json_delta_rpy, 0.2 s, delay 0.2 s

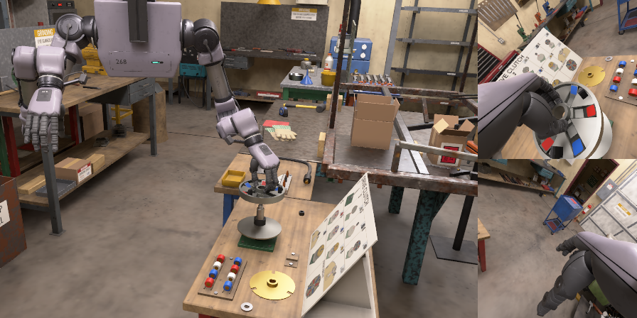R 476 -198 399, 0 0 -100, 100 0 0, 96, tips 15 -12 123, 26 105 124, 5 106 125, -16 106 122, -40 102 103. L 380 393 204, 0 0 -100, -81 -59 0, 30, tips 15 -24 124, 22 -69 125, 5 -68 125, -12 -42 56, -28 -40 51. Base. Camera 1601 122 778, -92 14 -36, 14 99 4

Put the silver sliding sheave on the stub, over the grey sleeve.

{"left": {"position": {"x": 0.4, "y": 0.2, "z": -14.5}, "grip": 0.16}}
